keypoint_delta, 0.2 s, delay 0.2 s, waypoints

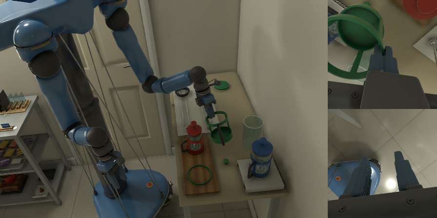R -293 920 687, 19 96 -22, -48 -10 -87, 39. L 118 898 1017, 23 96 -16, -38 24 89, 4. Base. Camera 1136, -8 63 77, 99 12 0

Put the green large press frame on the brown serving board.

R500500500500500500500500500 L478542411483503510458511515 B500500500
